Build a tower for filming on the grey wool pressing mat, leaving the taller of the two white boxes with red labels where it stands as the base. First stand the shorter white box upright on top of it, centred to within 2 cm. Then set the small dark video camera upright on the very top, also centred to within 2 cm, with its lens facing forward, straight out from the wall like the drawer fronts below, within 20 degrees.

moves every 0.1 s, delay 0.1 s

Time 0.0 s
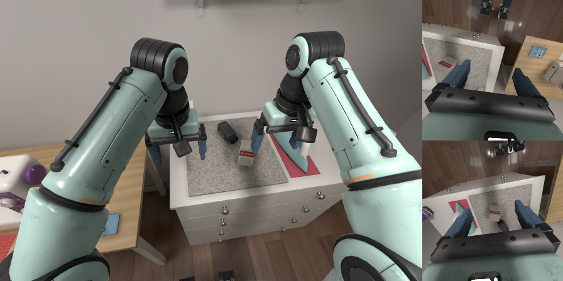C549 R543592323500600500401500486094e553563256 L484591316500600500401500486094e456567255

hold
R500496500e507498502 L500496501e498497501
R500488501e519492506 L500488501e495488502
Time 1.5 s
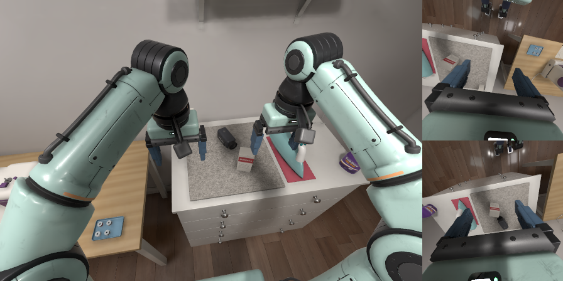C549 R543593324500600500401500486094e567566260 L484592316500600500401500486094e451565257

R500505504503502500500 L492500497
R499511511507505500500 L484499495
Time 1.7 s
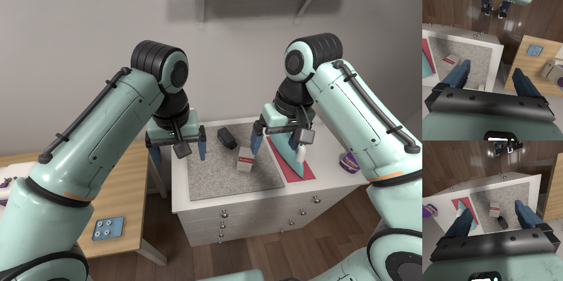C549 R543593324500600501401500487094e567566260 L484592316500600500401500486094e450565257

R499518517510508500500 L475499493
R499525524514511499500 L467500490
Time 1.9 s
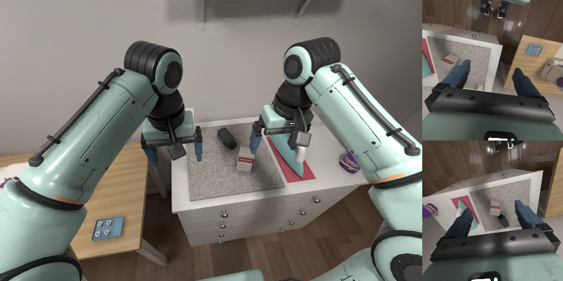C549 R543595326500600505401501490094e568566260 L481592315500600500401500486094e449565256

R499529527516513498500 L461500488
R499531529518514498500 L460500487
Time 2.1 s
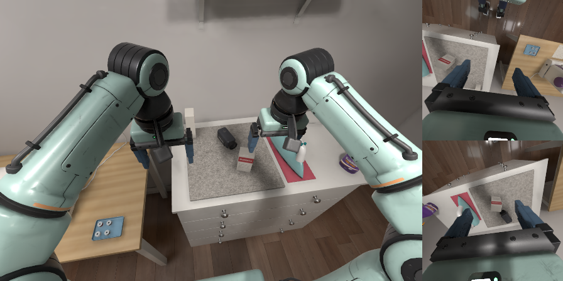C549 R543598329501599510400502495094e571567259 L477592314500600500401500486094e446565253

R499531530518514498500 L461499488
R500532532519513498500 L467499490
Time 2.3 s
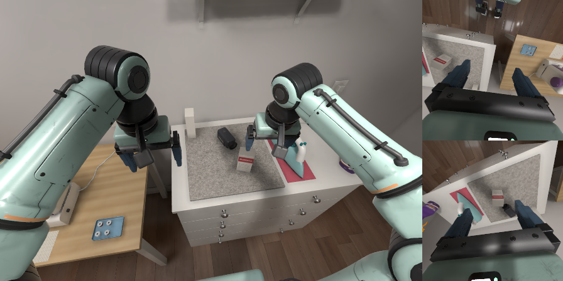C549 R543605335505597522400504505094e573567258 L468592311500600500401500486094e442564250

R500533533519511497500 L475500492
R500535534520510496500 L484500495
